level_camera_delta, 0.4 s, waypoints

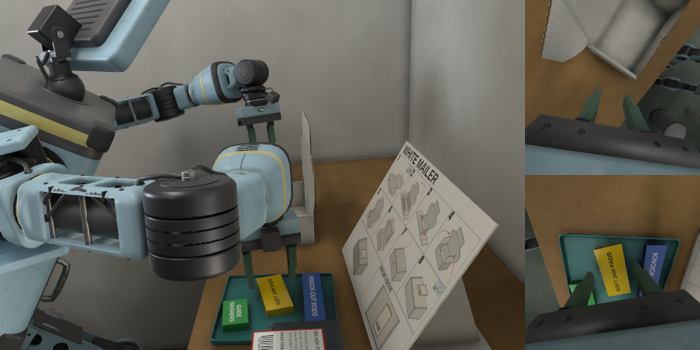R -23 456 719, 0 100 0, 98 0 18, 67. L -26 345 1182, 7 97 -21, -94 -1 -35, 40. Base. Camera 497, -3 33 94, 100 9 0

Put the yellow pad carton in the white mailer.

R501520500500500500500 L500500500500500500499 B500500500
